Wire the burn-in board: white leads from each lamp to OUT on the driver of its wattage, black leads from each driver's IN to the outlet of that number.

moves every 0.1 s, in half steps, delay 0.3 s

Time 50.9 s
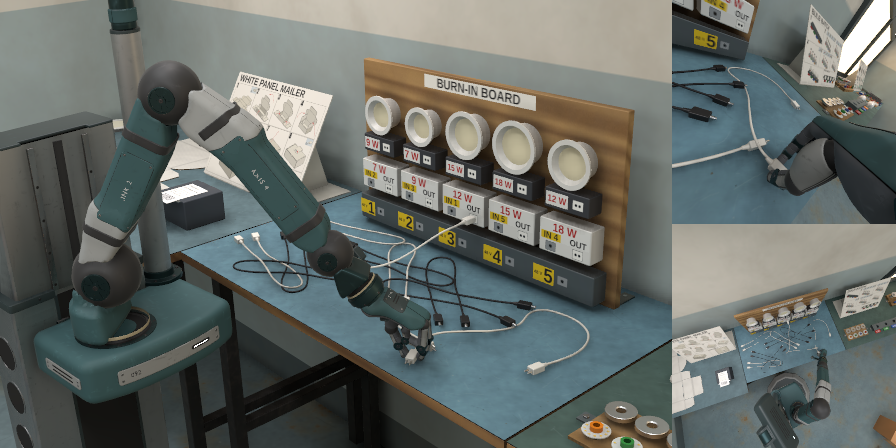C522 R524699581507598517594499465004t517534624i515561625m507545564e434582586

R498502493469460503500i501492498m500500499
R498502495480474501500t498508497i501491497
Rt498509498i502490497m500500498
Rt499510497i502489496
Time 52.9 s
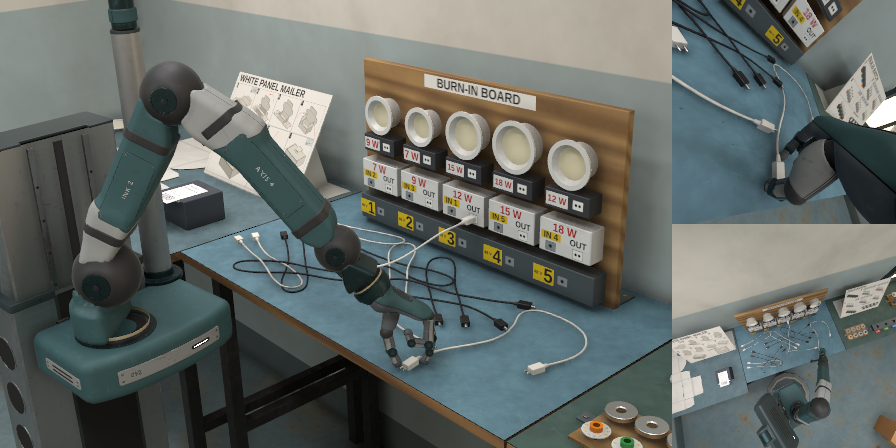C522 R523699578501599486600500507019t515523624i515570625m506543571e434582586

R500448506500498500500t499486504i498513504m500500502
R499444508m500500502
R499446508m500500504
R500464506t499493501
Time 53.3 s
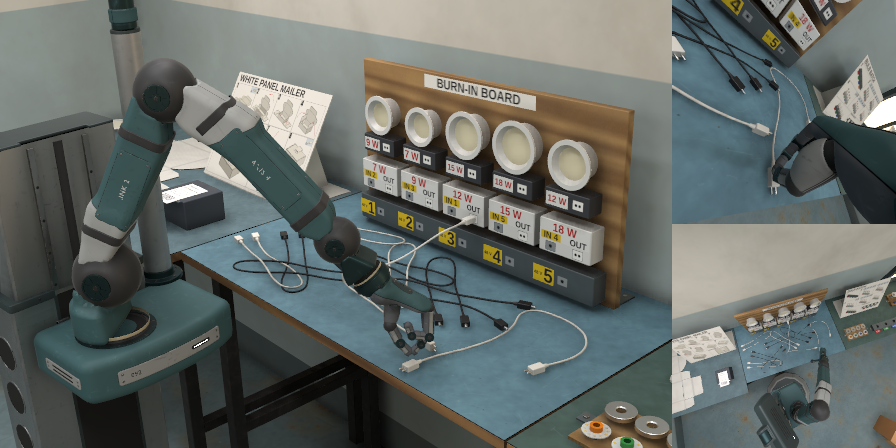C522 R523694578501599486600500507000t517543620i518553620m506543570e431581587

hold
hold
hold
hold
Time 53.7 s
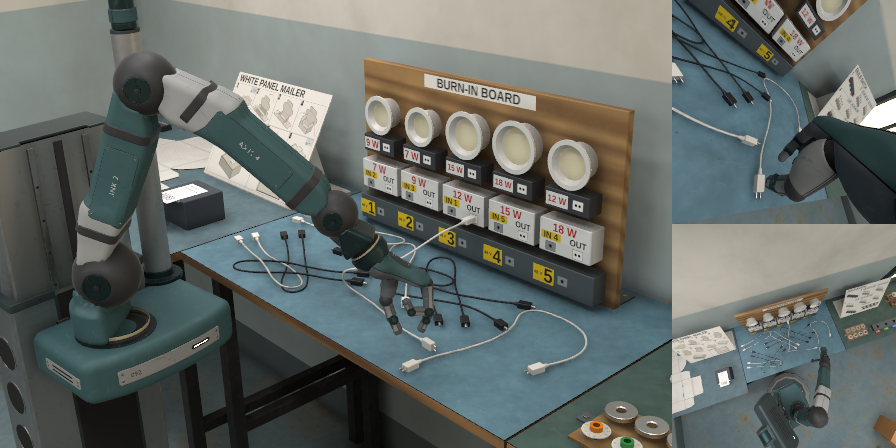C522 R523684580501599486600500508013t515527624i515567625m506543574e424578588

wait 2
R502502505483472522500
R504504508469442542500
R505506508466426551500
R502506507472424552500
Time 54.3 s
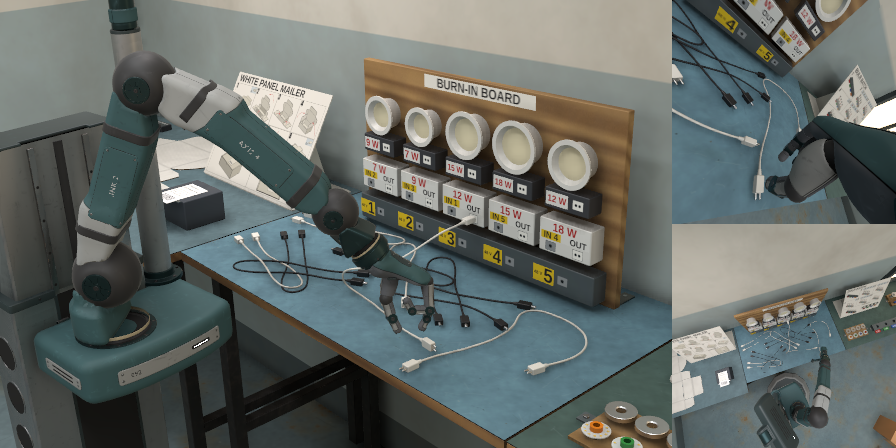C522 R523684580500599485600501509014t515526624i515568625m506543575e424578588

R499504508477422549500
R498506506484420549500
R498506506490418550500
R499506504496416550500
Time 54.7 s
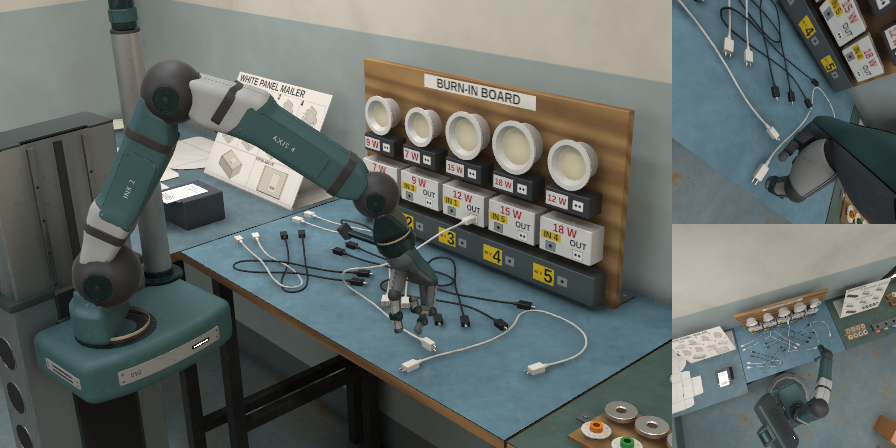C522 R523685580482589458575540552014t515526624i515568625m506543575e434582588

R497504503503416548500
R496504500510418548500
R496504500516420549500
R497504501522422549500
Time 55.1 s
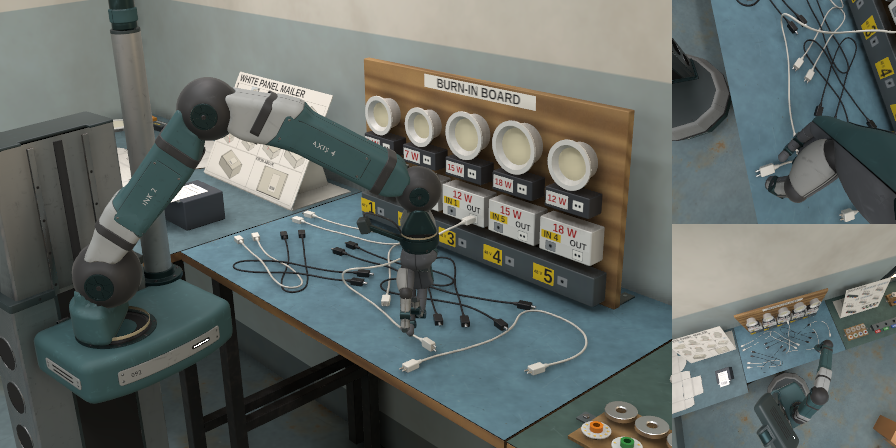C522 R522686581483579442517561578014t515526624i515568625m506543575e447590589

R497502501528424551500
R498502499536428552500
R498504499543430550500
R500504500547440547500
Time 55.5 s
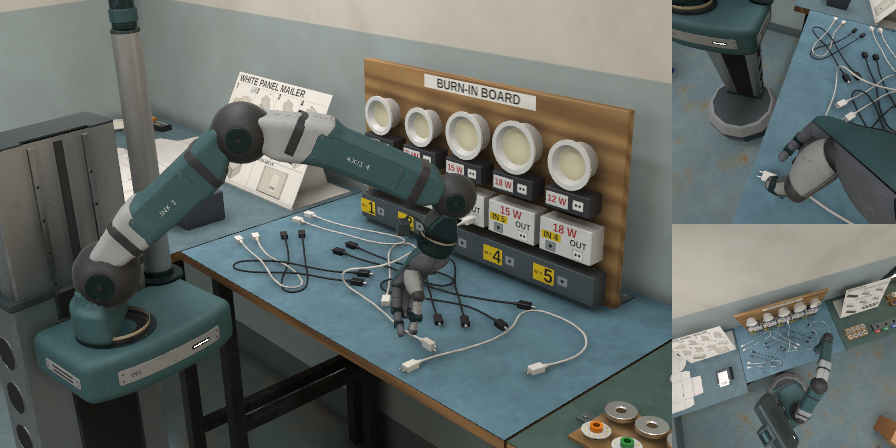C522 R522686581489582444452546575014t515526624i515568625m506543575e459600590

R499502502531464531500
R499502502512486513500
hold
hold
